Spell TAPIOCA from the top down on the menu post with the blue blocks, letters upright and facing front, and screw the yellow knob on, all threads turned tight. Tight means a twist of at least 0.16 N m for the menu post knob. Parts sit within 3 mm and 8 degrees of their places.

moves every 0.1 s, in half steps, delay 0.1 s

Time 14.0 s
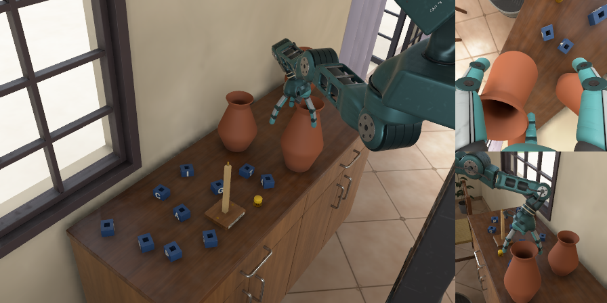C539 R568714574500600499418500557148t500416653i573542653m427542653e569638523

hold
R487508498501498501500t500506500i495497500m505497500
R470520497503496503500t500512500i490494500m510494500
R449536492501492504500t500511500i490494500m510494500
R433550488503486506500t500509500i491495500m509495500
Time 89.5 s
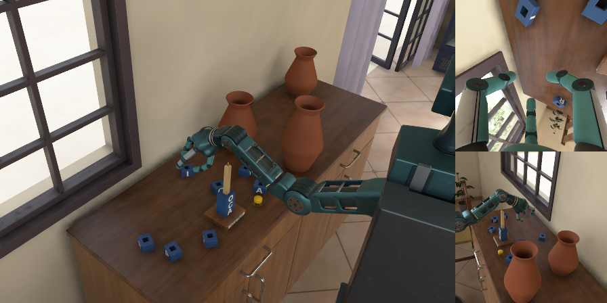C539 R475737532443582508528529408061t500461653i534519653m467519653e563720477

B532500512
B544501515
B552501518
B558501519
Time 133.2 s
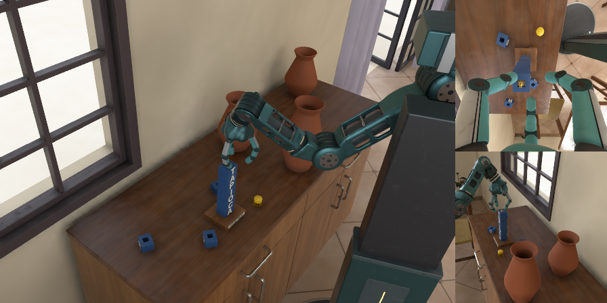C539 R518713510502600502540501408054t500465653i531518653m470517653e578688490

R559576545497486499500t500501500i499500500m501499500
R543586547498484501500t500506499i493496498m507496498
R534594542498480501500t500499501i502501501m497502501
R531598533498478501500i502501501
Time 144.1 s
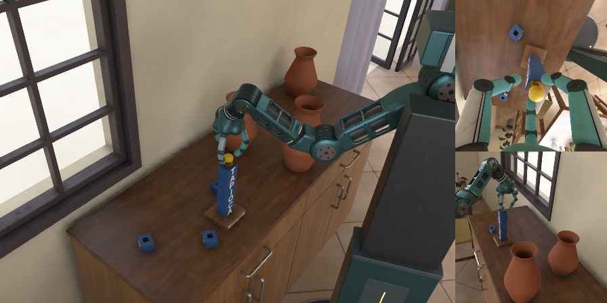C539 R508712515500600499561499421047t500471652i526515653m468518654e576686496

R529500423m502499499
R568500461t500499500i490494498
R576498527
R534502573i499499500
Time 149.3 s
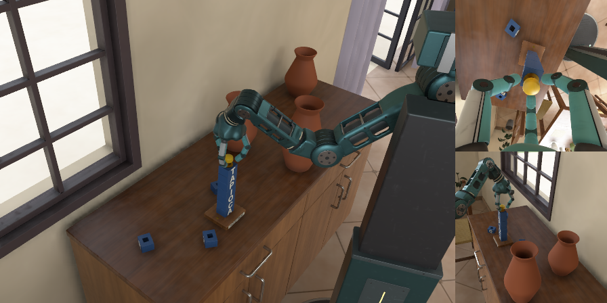C539 R509713510500600500561500421042t500470652i526515652m476514652e578688493

hold
R497504497
hold
hold
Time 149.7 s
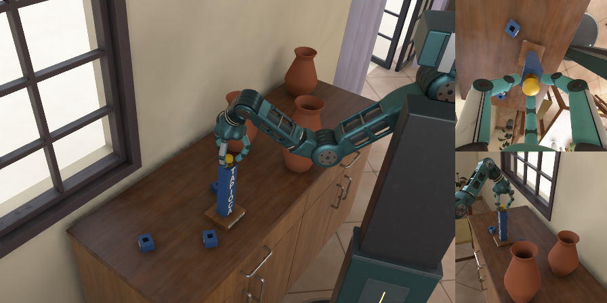C539 R509713510500600499561500421043t500470652i526515652m475515652e578688493

hold
R496500469
R498500447
R530500484
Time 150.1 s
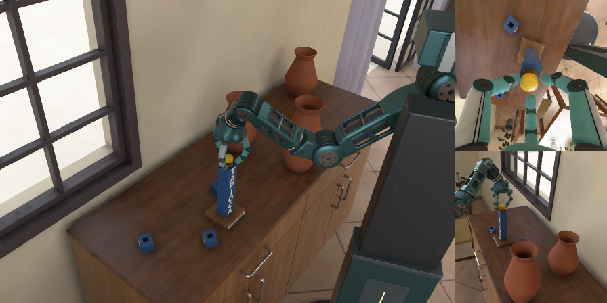C539 R509714506500600499561499421043t500469652i526515652m474515652e577687491

R556500536
R532504573t500507499
R481502577t500511498
R440496527t500504499
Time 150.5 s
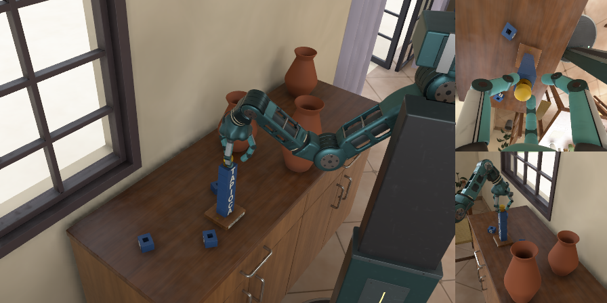C539 R513714513500600499561499421046t500469653i526515652m471517653e581691493

R425500474t500500499
R467504434t500499500m508495498
R528502426i498499500m502499500
R568502466i489494498
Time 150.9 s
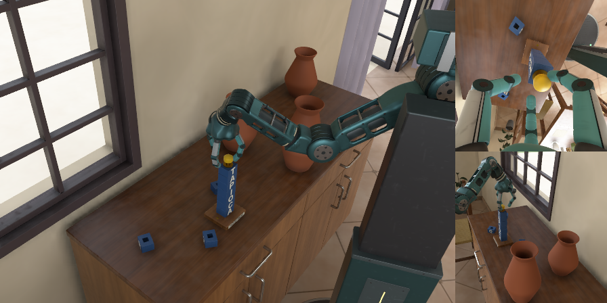C539 R505714508501600499561499421049t500471652i534519654m474515652e574683492

R577498529
R536500572i498499500
R479502575t500511498
R434500529t500504499i501500500
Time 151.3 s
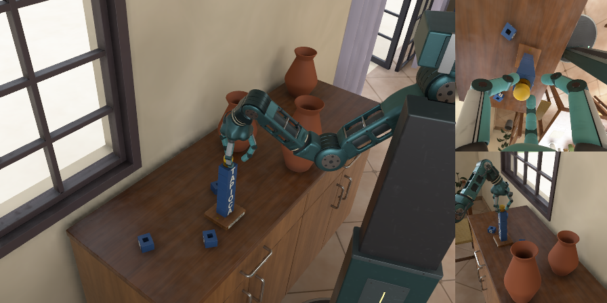C539 R513714513500600499561499421046t500469653i525515652m471517653e581691494

R425502474t500501500m508495498
R470504432t500499500m508495498
R531500423i498499500m502499500
R568500461i489494498
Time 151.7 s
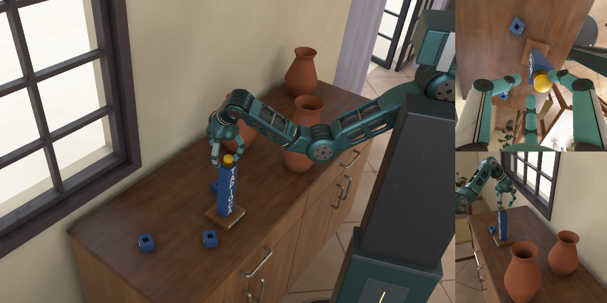C539 R504714511501600500561499421050t500471652i535520654m474515652e574684493

R576498527
R535502574i498499500
R478504578t500512498
R436500528t500504499
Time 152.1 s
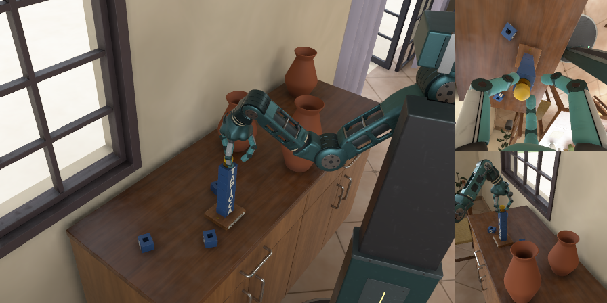C539 R513714513500600499561499421046t500469653i525515652m471517654e581691494

R427500474t500501500m509495498
R472502431m508495498
R531500423t500499500m502499499
R568502461i490494498
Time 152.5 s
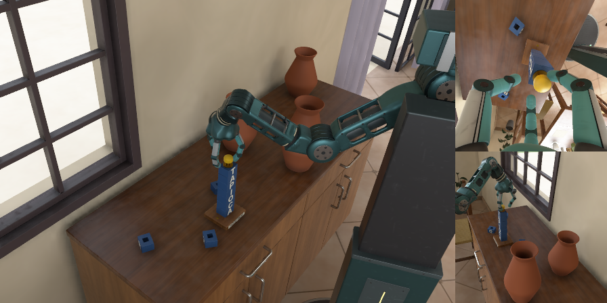C539 R504714511501600500561499421050t500471652i535520654m474515653e574684493

R576498527
R532502573t500505499i499499499
R478504578t500512498
R436498528t500504499
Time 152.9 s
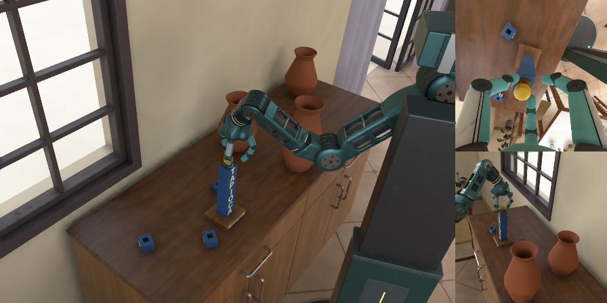C539 R514714511500600500561500421045t500467653i525515652m474515652e581691494

R427500474t500501500m509495498
R472504431t500499500m508495498
R531502423i498499500m502499500
R570500459i490494498
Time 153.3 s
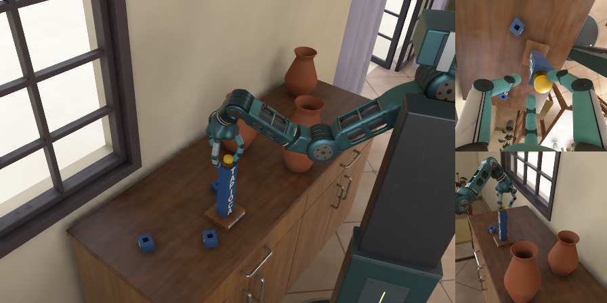C539 R504714511501600500561499421050t500471652i535520654m474515652e574684493

R575496526
R534502573i498499500
R484506582t500512498
R439500531t500505499
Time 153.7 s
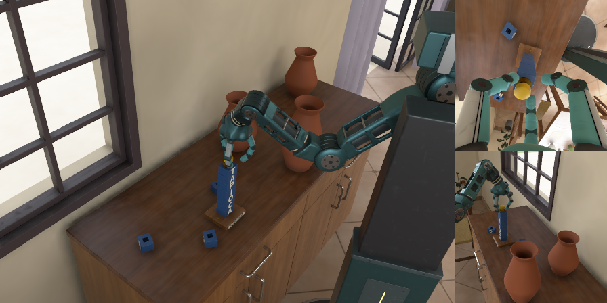C539 R513714513500600499561499421046t500468653i525515652m472516653e581691493

R427498474t500501500
R471502430m508495498
R530500421t500499500m503499499
R570500459
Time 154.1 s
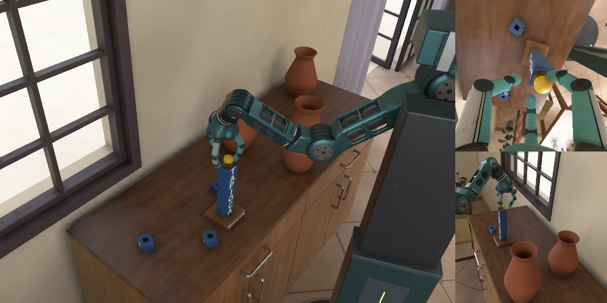C539 R505714508501600499561499421048t500471652i533519654m474515652e574684493

R576498527i495497498
R535502574i499499499m499500500
R484506582t500512498
R439498531t500505499
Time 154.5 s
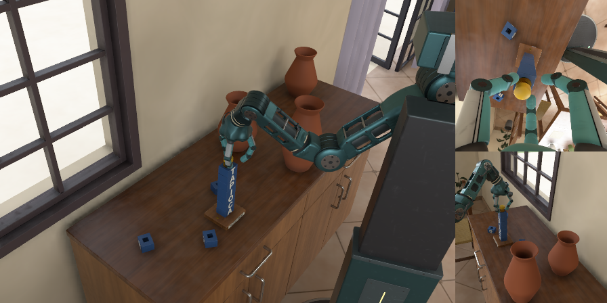C539 R513714513500600499561499421046t500468653i525515652m472516653e581691493

R427500474t500501500
R471502430t500499500m508495498
R530500421m503499500
R570502459i490494498
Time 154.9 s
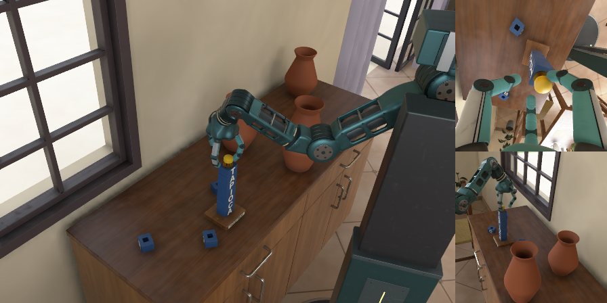C539 R505714508501600499561499421049t500471652i534519654m474515652e574684493

R578498527i494497499
R535502574i498499500
R484506582499500496500t500512498
R439498531500486500500i501500501
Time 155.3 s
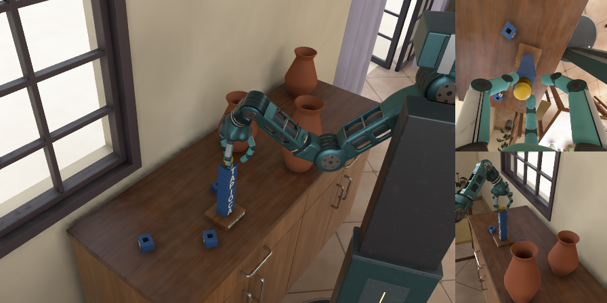C539 R514714511500600500561500421045t500466653i525514652m475515653e581691493

R427498474503472501500t500501500
R472500431500466500500m509495497
R527500424500464500500t500503500i499499500m504498499
R540500464499462503500t500509500i495497498m507496500
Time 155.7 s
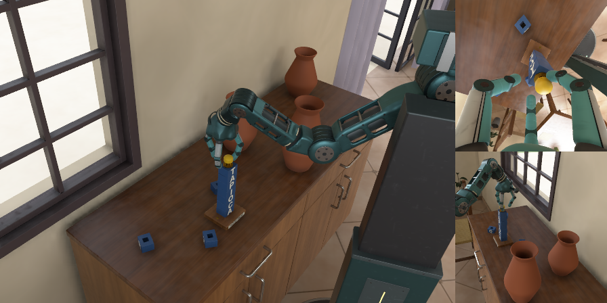C539 R505714508501600500576499435049t500471653i535520655m475514652e576685494

R525494529499466503500t500512500m510494500
R510498541498480501500t500502500i497498499m505497500
Rt500506497i487492496m507496496
Rt500516491i475485489m516491489
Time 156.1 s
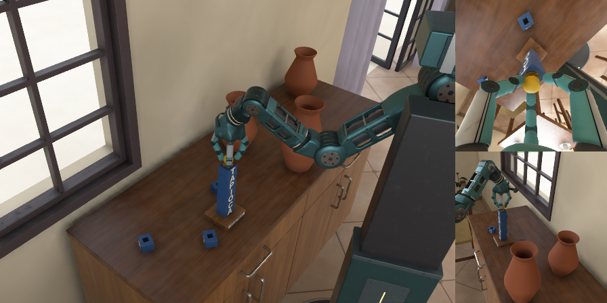C539 R509714510500600500588500452032t500478653i527515653m483510652e581690495

R502500499500500500500t500522487i469482482m525485481
R504496498502502499500t500523486i471483480m530483477
R504496498500514500500t500522487i472484481m529483479
R502496499500526500500
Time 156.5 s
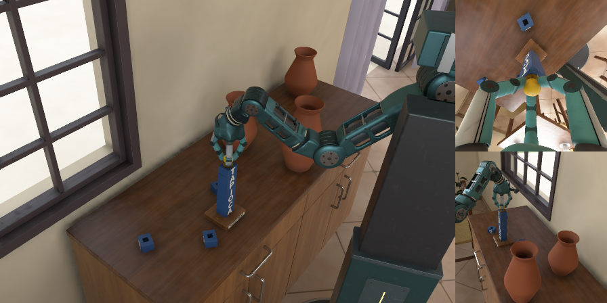C539 R509714510500600500587500451023t500481651i518511650m484509650e581690496

R504496500500538500500i472484481
R504496498500548500500
R504496498500554500500
R504496498500558500500
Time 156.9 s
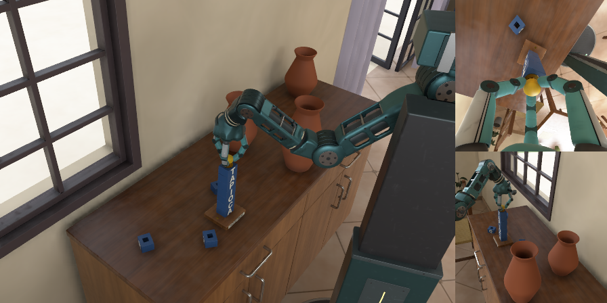C539 R509714510500600499569499427023t500482650i518511650m484510650e579689494

R504496498500560500500
R504496498500560500500i471485481
R504496498500556500500i471485481
R503496497502552499500i471485481
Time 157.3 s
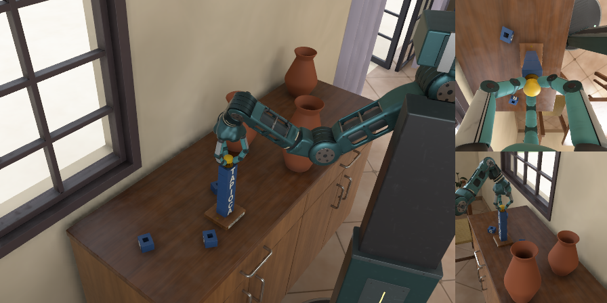C539 R509714511500600499532499405023t500482650i518510650m483510650e575685492

R501496497502544499500i471485481
R501496497500536500500i471486481
R502496499500522500500i471486481
R504498498i471486480
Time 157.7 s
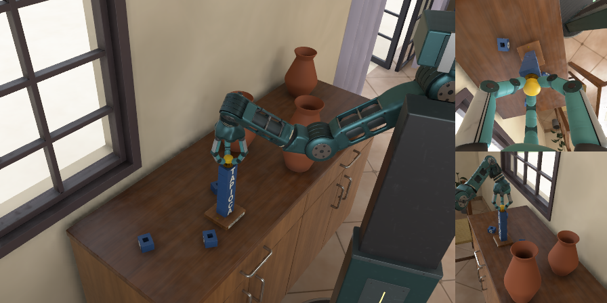C539 R509714511500600500506500400022t500481651i518511650m484509650e572681491

Ri471486480
Rt499521488i471486480m528483479
Rt500517491i477489486m522487485
Rt500506497i491496496m508495496
Rt500499500i501500500m499500500
Rt500499500
Rt500499500i501501500m499501500
Rt500499500i502501500m499501500
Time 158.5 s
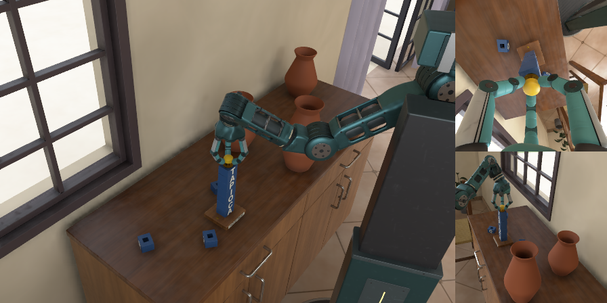C539 R509714510500600500503500400027t500479651i520511650m482511651e571680491

Rt500494500i505503500m495503500
Rt500490500i507504501m491505500
Rt500491501m492504501
Rt500495501i504502501
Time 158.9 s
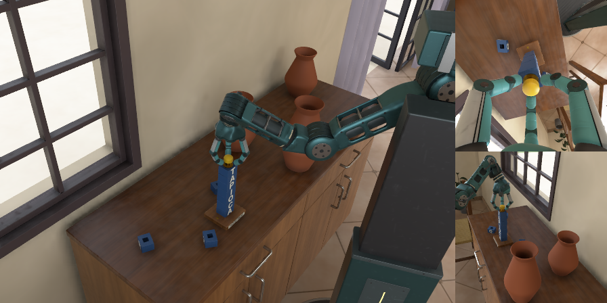C539 R509714510500600500502500400038t500473651i524514651m477513651e571680491

Ri502501501m498501501
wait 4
R502498499
hold
hold
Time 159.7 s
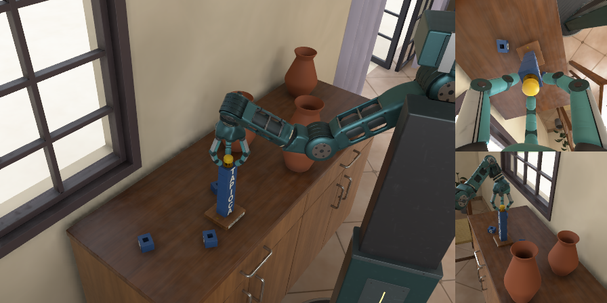C539 R509714510500600500502500400048t500468652i528516652m472516652e571680491

hold
R499480498500496500500
R495462493500492500500
R487462484503482501500
R482470473504474500500
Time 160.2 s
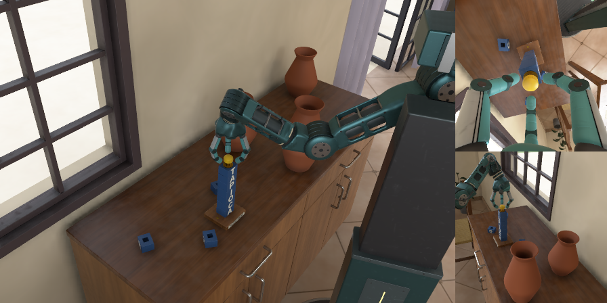C539 R509710510500600500505500400048t500468652i528516652m472516652e570679490

R489464451503468501500
R499454429499464498500
R507458422497466497500
R507464426497468499500
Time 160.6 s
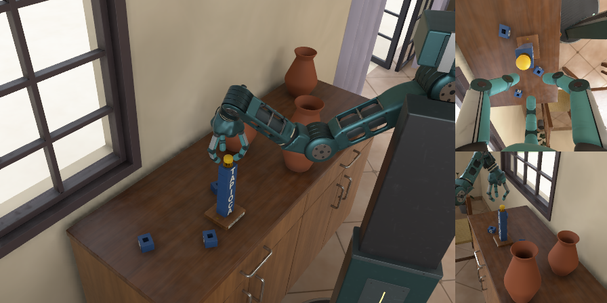C539 R507702499500600502528502404048t500468652i528516652m472516652e569677485

R506472439498472501500
R505480453498478501500
R502488469497484499500
R501490480497490499500
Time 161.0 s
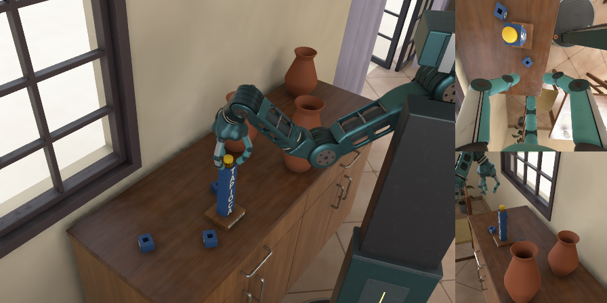C539 R508695485500600500548500412048t500468652i528516652m472516652e569676478

R500494489
R500498496500498500500
hold
hold
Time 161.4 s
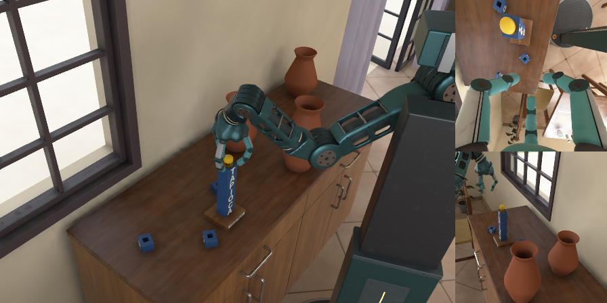C539 R508694483500600499552499415048t500468652i528516652m472516652e569676477

hold
hold
hold
hold
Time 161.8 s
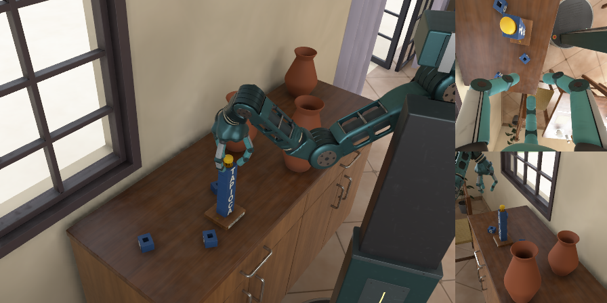C539 R508694483500600499552499415048t500468652i528516652m472516652e569676477

hold
hold
hold
hold
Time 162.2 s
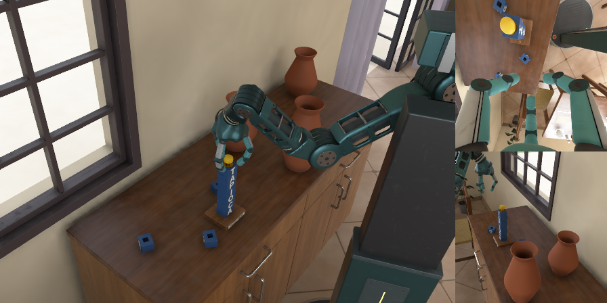C539 R508694483500600499552499415048t500468652i528516652m472516652e569676477

done
